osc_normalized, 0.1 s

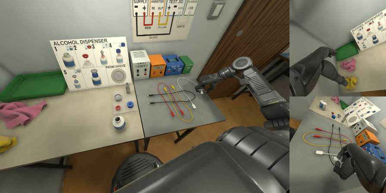R 313 -522 62, -7 8 -99, 59 81 3, 0, tips 18 36 105, 19 56 108, 6 45 63, -10 43 56, -22 42 51. L 460 383 480, 0 0 -100, -100 0 0, 96, tips 15 12 123, 21 -106 124, 4 -106 125, -13 -107 122, -28 -104 102. Base. Head -24 48. Camera 101 -33 513, 55 -27 -79, -40 -92 3

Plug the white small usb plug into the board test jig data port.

[0.053, -0.003, 0.011, 0.005, -0.014, -0.172, 1.00, 0.000, 0.000, 0.000, 0.000, 0.000, 0.000, 0.000, 0.000, 0.000, 0.000, 0.000, 0.000, 0.000, 0.000, 0.000, 0.000, 0.000, 0.000, 0.000, 0.000, 0.000, -1.00, 0.000, 0.000, 0.000, 0.000, 0.000, 0.000, 0.000, 0.000, 0.000, 0.000, 0.000, 0.000, 0.000, 0.000, 0.000, 0.000, 0.000, 0.000, 0.000, 0.000]
